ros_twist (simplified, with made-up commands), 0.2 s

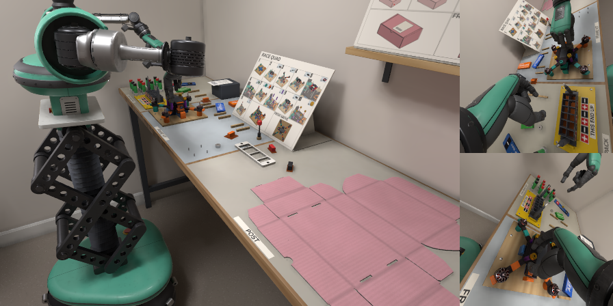R 358 75 93, 1 0 -100, 14 99 0, 29, tips 15 24 124, 23 69 125, 7 69 125, -10 40 66, -22 39 59. L 384 354 185, 0 0 -100, -64 77 -1, 21, tips 15 -22 125, 15 -72 125, 6 -44 75, -10 -40 66, -21 -39 60. Base. Camera 2 -1163 494, 40 79 -47, 89 -46 -1

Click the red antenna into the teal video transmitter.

right_twist: {linear: {x: -0.004, y: 0.000, z: 0.038}, angular: {x: 0.00, y: 0.00, z: 0.00}}
right_gripper: {position: 0.030}
right_thumb: {thumb_x: 0.000, thumb_y: 0.000, thumb_z: 0.000}
right_index: {index_x: 0.000, index_y: 0.000, index_z: 0.000}
right_middle: {middle_x: 0.000, middle_y: 0.000, middle_z: 0.000}
right_ring: {ring_x: 0.000, ring_y: 0.000, ring_z: 0.000}
right_little: {little_x: 0.000, little_y: 0.000, little_z: 0.000}
left_twist: {linear: {x: 0.000, y: 0.000, z: 0.000}, angular: {x: 0.00, y: 0.00, z: 0.00}}
left_gripper: {position: 0.021}
left_thumb: {thumb_x: 0.000, thumb_y: 0.000, thumb_z: 0.000}
left_index: {index_x: 0.000, index_y: 0.000, index_z: 0.000}
left_middle: {middle_x: 0.000, middle_y: 0.000, middle_z: 0.000}
left_ring: {ring_x: 0.000, ring_y: 0.000, ring_z: 0.000}
left_little: {little_x: 0.000, little_y: 0.000, little_z: 0.000}
cmd_vel: {linear: {x: 0.000, y: 0.000}, angular: {z: 0.00}}
